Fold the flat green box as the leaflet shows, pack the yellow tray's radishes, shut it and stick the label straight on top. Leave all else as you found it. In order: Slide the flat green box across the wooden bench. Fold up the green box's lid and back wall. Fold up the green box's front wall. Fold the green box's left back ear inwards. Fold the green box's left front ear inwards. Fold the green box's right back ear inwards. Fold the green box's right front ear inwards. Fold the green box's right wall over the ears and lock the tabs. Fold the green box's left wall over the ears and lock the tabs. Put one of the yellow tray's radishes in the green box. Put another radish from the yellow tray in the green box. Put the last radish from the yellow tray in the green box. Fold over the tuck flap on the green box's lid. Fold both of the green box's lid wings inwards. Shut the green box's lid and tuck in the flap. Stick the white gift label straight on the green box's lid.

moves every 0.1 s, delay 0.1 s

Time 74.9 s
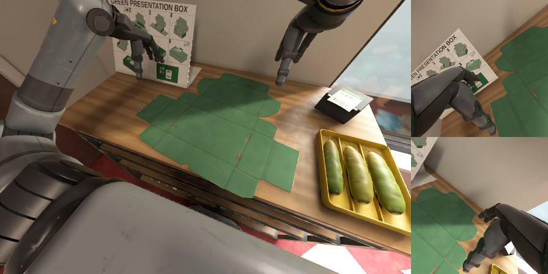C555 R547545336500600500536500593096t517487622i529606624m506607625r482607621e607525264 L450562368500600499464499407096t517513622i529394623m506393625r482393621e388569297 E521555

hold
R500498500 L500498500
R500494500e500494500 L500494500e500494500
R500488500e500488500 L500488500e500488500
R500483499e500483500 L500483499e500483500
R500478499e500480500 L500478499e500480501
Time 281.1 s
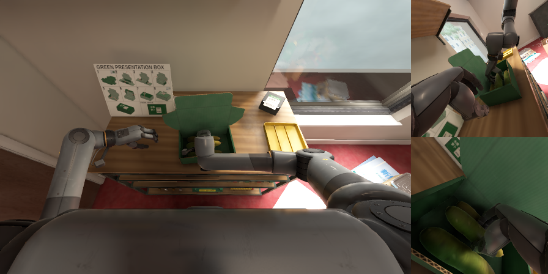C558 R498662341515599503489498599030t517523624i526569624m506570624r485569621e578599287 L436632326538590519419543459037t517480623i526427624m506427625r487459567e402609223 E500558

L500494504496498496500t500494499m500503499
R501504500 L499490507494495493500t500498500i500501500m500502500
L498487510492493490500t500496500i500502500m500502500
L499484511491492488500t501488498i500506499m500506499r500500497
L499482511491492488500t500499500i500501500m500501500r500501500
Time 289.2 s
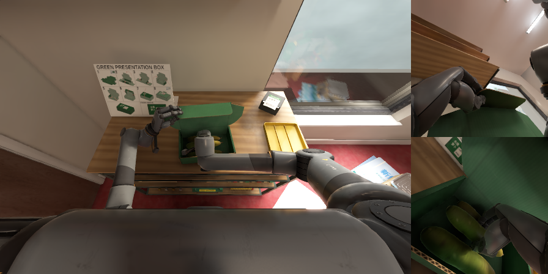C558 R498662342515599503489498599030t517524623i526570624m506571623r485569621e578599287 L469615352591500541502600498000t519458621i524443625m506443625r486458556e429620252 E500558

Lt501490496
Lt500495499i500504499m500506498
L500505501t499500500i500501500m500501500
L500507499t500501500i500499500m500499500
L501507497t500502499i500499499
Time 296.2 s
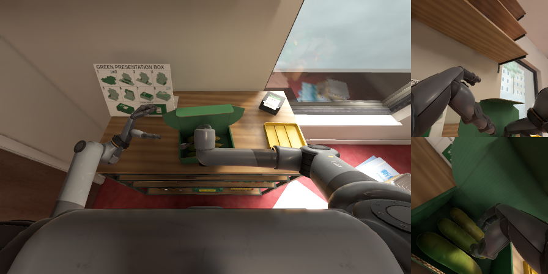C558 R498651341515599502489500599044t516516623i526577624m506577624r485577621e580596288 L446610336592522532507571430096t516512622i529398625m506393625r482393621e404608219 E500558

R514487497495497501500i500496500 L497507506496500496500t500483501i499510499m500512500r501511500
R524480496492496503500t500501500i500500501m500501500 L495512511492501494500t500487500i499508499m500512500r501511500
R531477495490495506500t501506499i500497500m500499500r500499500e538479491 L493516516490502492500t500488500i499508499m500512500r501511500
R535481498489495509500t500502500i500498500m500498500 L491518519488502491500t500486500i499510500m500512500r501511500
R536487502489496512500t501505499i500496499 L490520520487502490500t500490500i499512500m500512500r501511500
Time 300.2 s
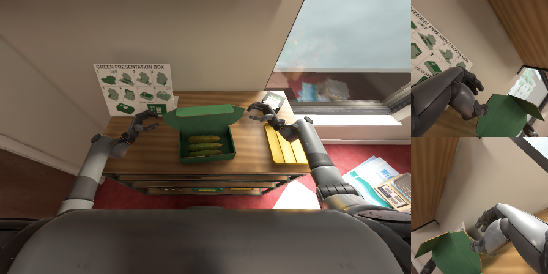C558 R556627367400500501500469595032t517522624i526571624m506571624r485572621e591606263 L438628355598500521520531407032t517478623i526429625m506429624r485429621e403611240 E500558

R483500500500501501500 L517501504500498500500
R480500498500502500500 L521500503
R480499497500502500500 L520500502500498499500
R485499497 L516499501
R490500498 L510500500
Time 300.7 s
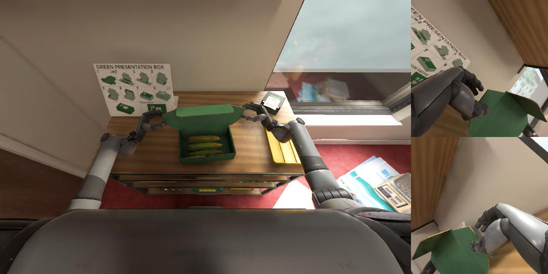C558 R547627366400499503503469595032t517522624i526571624m506571624r485572621e589609259 L446628357597499524523531408032t517478623i526429625m506429624r485429621e407613240 E500558

R495500500 L505500500
hold
hold
hold
Rt500506500i500496501m500496501r500495500 Lt500496500i500504500m500505500r501506500
hold
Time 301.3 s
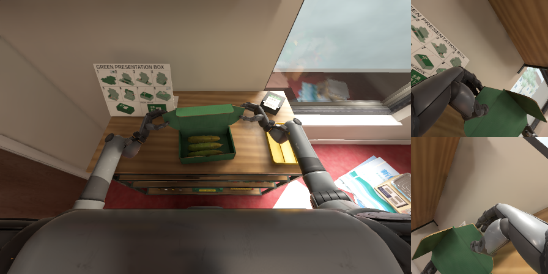C558 R544628366400499503503469595032t517522624i526571624m506571624r485571621e588610259 L449628357597499524524530408032t517478623i526429625m506429624r485429621e408614239 E500558

Ri500495500m500495500 Lt500496500i500504500m500505500r501506500
Rt500505500i499493500m500494500r500495500 Lt500496500i500505500m500505500r501506500
Rt500504500i499493500m500494500 Lm500505500r501506500
Rt500505500i499494500m500495500r500495500 Lt500497500i500505500m500505500r501506500
Rt500505500i499493500m500494500r500495500 Lt500497500i500505500m500505500r501506499
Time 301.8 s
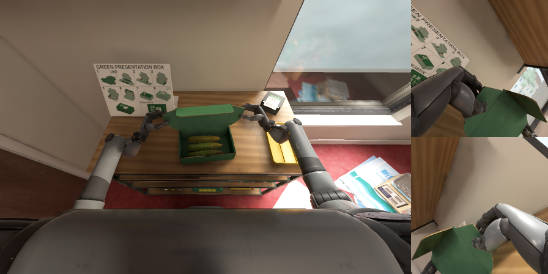C558 R544627366400499503503469595014t517531624i525561625m506562625r486563621e588610259 L449628357597499524524530408017t517472623i525437625m506439624r486440621e408614239 E500558

Rt500505500i499493500m500494500r500495500 Lt500496500i500505500m500505500r501506499
Rt500505500i499493500m500494500r500495500 Lt500496500i500505500m500505500r501506500
Rt500505500i499494499m500494500r500495500 Lt500496500i500505500m500505500
Rt500502499i500496498m500499499r501494500 Lt500496500i500505500m500505500r500503500
Rt500509497i499493497m500499499r501492500 Lt500496500i499505500m500504500
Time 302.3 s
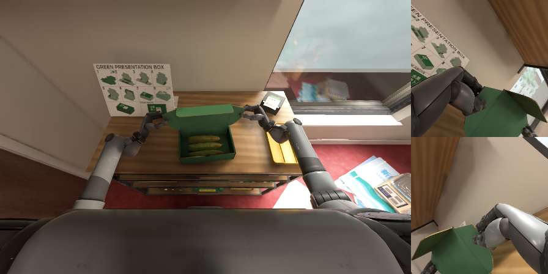C558 R544627366400499503503469595003t517535624i524555626m506554625r487555621e588609259 L449628357597499524524530408004t517466623i524444625m506446625r487448621e408614239 E500558

Rt501516494i499490496m500498498 Lt500496500
Rt502519492i499488495m500496498 Lt500496499i500503499r500504500
Rt502518493i499487495r500498500 Lt501490497i500506497m500502499
Ri499486495 Lt502483493i499510495m500503497
R501500499500502501500r500499500 L500500499500498500500i499511495m500503497
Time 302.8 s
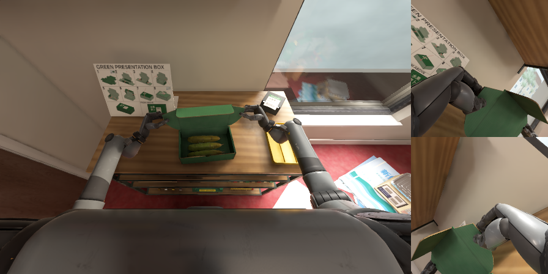C558 R544628366400499503503470595000t517538623i524555625m506551623r487549621e588610259 L449628357597499524523530408000t517463623i524445625m506450624r487452621e408614239 E500558

R500500497500504501500 L501500497500496499500t501483494i499512495m500504498r500501500
R500500494500506502500 L502500492500493498500i499513495
R500500490500510503500 L504500487501490496500t501485495m500504499
R499500486500514504500 L507501484501486495500
R498500484500516505500e479515461 L510501482501484494500
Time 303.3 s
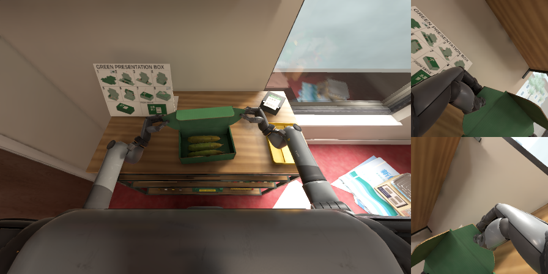C558 R544628363401496516516470594000t517538623i524555626m506552623r487548621e587612251 L450629353593495537536529412000t517462623i524445625m506449624r487452621e412615232 E500558

R497501483500516506500t502516494i499486494m500497499r500497499 L514501480501484494500
R494501482500516506500 L519501479501485495500m500505498r500503498
R489501480500516506500 L522501481501487496500
R485501479500515506500 L523501485501491496500e538498483
R484501481500512504500 L521501490501495497500t502483494i499511496r500501500e525498490
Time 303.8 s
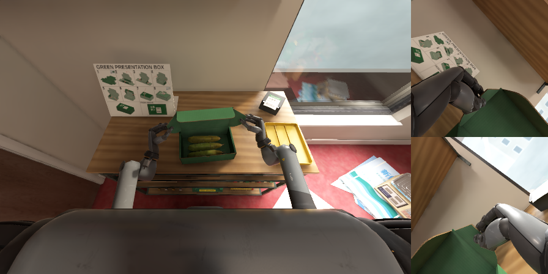C558 R542629354413486547549475583000t516539623i524554625m506552623r487548621e569619227 L457630343577488562563525427000t517464623i524447624m506448624r487453620e437617213 E500558

R482500485500508503500 L519501494e516498495
R482500489500504502500 L517501496
R484500492t503518494i499489496r500498499 L515500498
R485500494 L514500499
R486500496
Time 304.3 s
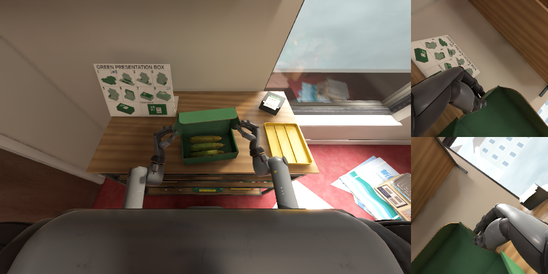C558 R537630348419485556558477578005t516533625i524553625m506554623r487549621e560619219 L461630341575487565566525429002t517465624i524446625m506446625r487452621e443616211 E500558

R487499498501497501500
R489499499i499490496r500497499
Rt504524491
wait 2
Rt501512497i500495498m500497499r500498499 Lt501490497i500506498m500504499r500501499
R491499499t500500501i500499500m500499500r500499500 L509500501t500501500i500501500m500501500r500501500
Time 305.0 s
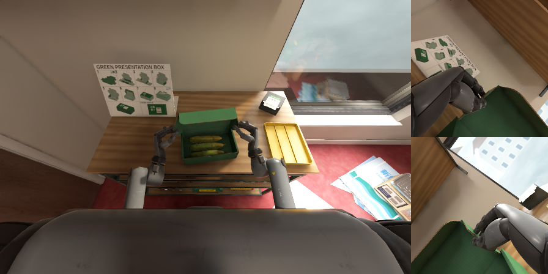C558 R536630348419484557559476577006t517531625i524553625m506555623r487550622e559619218 L461630340575486565566525429002t517465624i524446625m506446625r487452621e444616211 E500558

R492500499501495501500t500499500i500501500m500501500r500501500 Li500499500m500499500r500499500
Rt500500499i500502500m500502500r500502500 L506500500500504501500t500500499i500498500m500498500r500498500
R496500500500496500500t500501499i500502500m500502500r500502500 L505501500500504501500t500499499i500498500m500498500r500497500
R495500500500496500500t500500499i500502500m500503500r500503500 L505501500500504501500t500500499i500498500m500497500r500497500
R493500500500496499500t500496499i501511499m500509500r499512499 L507501501500504501500t500506499i501490499m500491499r499488500
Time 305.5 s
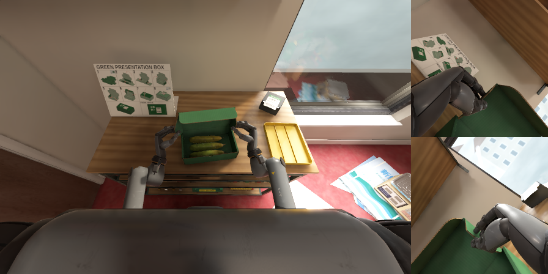C558 R534630347417484554556476579013t517527625i524556626m506557624r487552622e560619219 L463631340577487563564525427009t517469624i524443625m506443625r487450621e442616211 E500558

R491500500500496499500t500492498i502519499m500515500r498518499 L509500502500505501500t500513500i502483499m500482500r498474501
R490500500501495499500t500488499i502520498m500520501r498525499 L510500502500505501500t500518500i502477498m500477499r498478500
R490500501501495499500t500492499m500518500r499514500 L510500502500505501500t500511500i502480498m500481498r499489499
R490499502500495499500t500496500i500504500m500513500r499507500 L510499503500505502500t500503500i501487498m500488498r499495499
R490499502500495499500m500508500 L509499504500505502500
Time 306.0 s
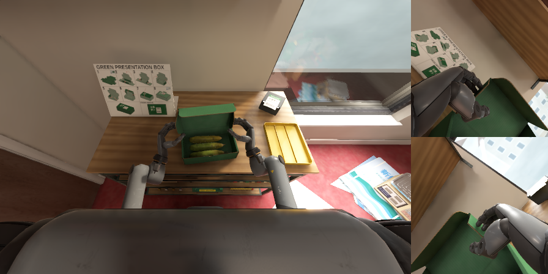C558 R530630347413485547549474583047t517517623i526578624m506580624r485577621e563619221 L467631341582488556557526422051t517485624i527417623m506418623r485426621e438617213 E500558

R491499502500495498500i500498501m500503501e512500508 L508499504500505502500i500502501m500503501r500498500
R492499502500495498500m500495500 L508499504500505501500i499508502m500507502r500499500
R494499502500496499500m500492500r500498500 L507499503500504501500i499509502m500508502
R496500501500497500500m500493500 L505500502500503501500m500508501
R497500500r500498500 Lm500507500
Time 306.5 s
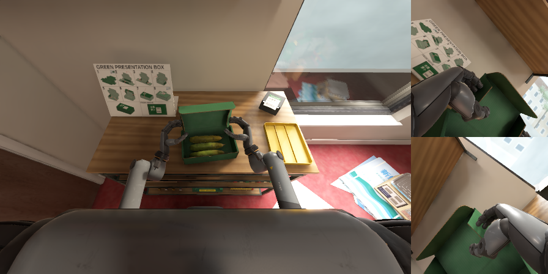C558 R526629347409488541542474587046t517516624i526577625m506581624r485578621e567619223 L470630342586491551551528419047t517483624i527420624m506419625r485423621e434618215 E500558

L502500500m500506500
hold
hold
hold
Lm500501499
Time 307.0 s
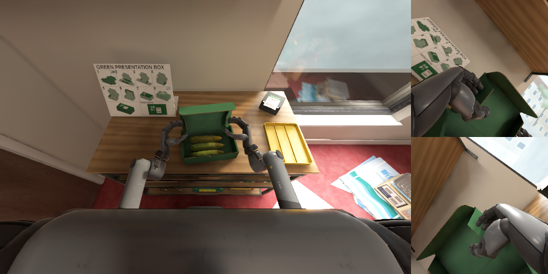C558 R526629347409488540541474587045t517516624i526577625m506577624r485577621e567619224 L470630342586491550550528418043t517483624i526423625m506425625r485423621e433618216 E500558

R500500501500499500500r500499501 L500500500500502500500
R503500501501496499500 L497500500500503500500
R507500502501493498500 L491500501500506502500m500499500
R514500504500489497500 L484501501499510503500
R518500507500486495500 L478501502499513504500e458493514
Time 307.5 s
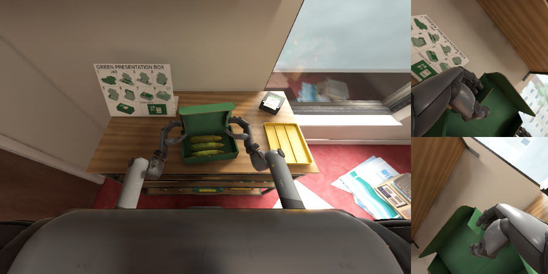C558 R528629348406490533534472590045t517516624i526577625m506577624r485575621e574618228 L468630342590493544544529415042t517483624i526423625m506425624r485423621e425617219 E500558

R520500508500483495500r500501500 L476500504498514504500m500499501e455491519
R521499509500482495500r500501499 L476498506497515504500m500499501
R520498511498483495500 L479497508495516504500
R517497514496483495500 L481496511494516504500
R515496516495483495500 L482496513494515504500
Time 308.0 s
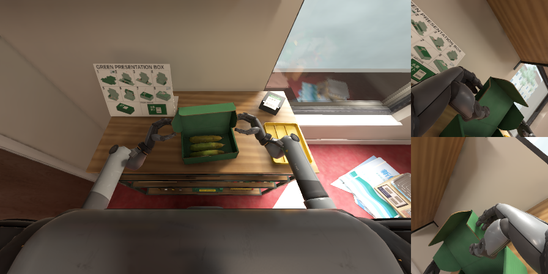C558 R539629351400499502502472596044t517516624i526577625m506577624r485577621e589611245 L456630344598501517517526405043t517483624i526423625m506423625r485423621e403611232 E500558

R513495518495484494500 L485496514495514505500
R509495517497485493500 L491496514498513506500
R503495516501486493500 L498494514502511507500
R495494514506489493500 L504494514506510509500
R489493513510490492500 L508494514509509511500
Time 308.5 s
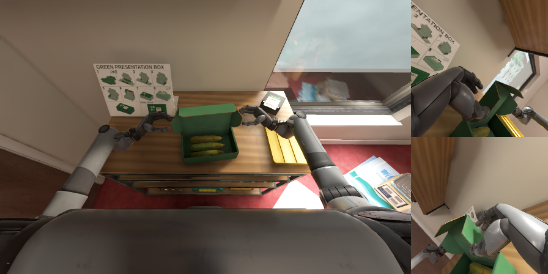C558 R544627359404510474473477593044t517516624i526577625m506577624r485577621e592604266 L451627351599512493491523403043t517483624i526423625m506423625r485423621e395605248 E500558

R486493513513491491500e494488529 L510493514511508511500
R485493513514491491500e493487528 L510493514511508510500
R485494511513491492500 L510494513510508509500
R487494510512492493500t500501500 L509495511509507508500
R490495507509495495500 L507496508507505507500
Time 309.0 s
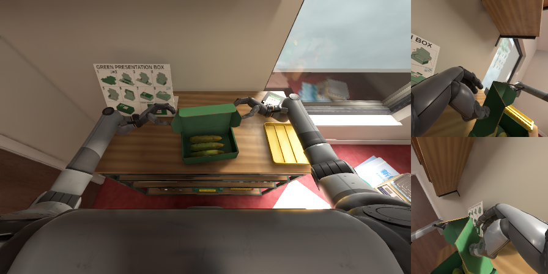C558 R537624365412530464454464582045t517516624i526577625m506577624r485577621e589599279 L456625357594530483472536411043t517483624i526423625m506423625r485423621e396603260 E500558

R494497504505497497500 L504497505504502504500
R497498501 L501498501502501502500e497496504
R499499500
R500500500500500500500 L500500500
R500500500
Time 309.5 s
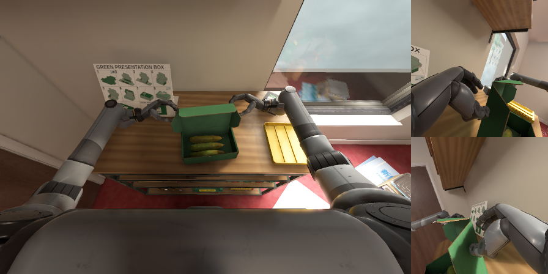C558 R535623367416538462448460575044t517516624i526577625m506577624r485577621e587596283 L458624360590538480465540416043t517483624i526423625m506423625r485423621e396601264 E500558

hold
R500500498501500500500 L502499499
R499500494502499500500 L506499497
R497501488503499500500 L510500494501499500500
R496502483504499501500 L515500491502498500500
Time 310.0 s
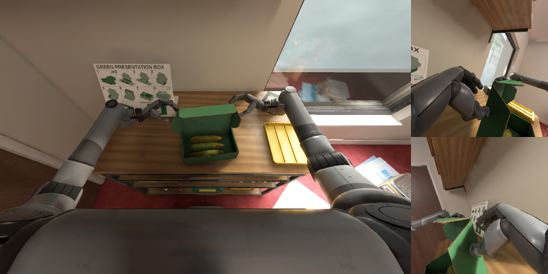C558 R535623366416538462447458574044t516517624i526577625m506577624r485577621e588598281 L460624359590538480465540415043t517483624i526423625m506423625r485423621e396602263 E500558

R496503480506499501500 L516500487503498500500
R496505479507500501500 L514502485504499500500
R497506479508500501500 L512504483505500500500
R499508479508500502500 L511506482506500501500
R500510478509500502500t501499500e505507480 L510507481508500501500
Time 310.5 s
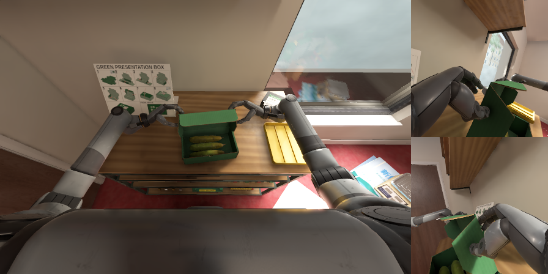C558 R533626355416542466447449568043t516517623i526577625m506577624r485577621e590603270 L467625352591540485466546418044t516483624i526423625m506423625r485423621e397605255 E500558

R501511478509500501500e504507480 L508508480509500501500
R502512479509500501500e502508481 L507509479509500501500
R502512479509500502500 L506511478509500501500
R502512480509500502500 L505512479510500500500
R502513482509500501500 L505513480510500501500
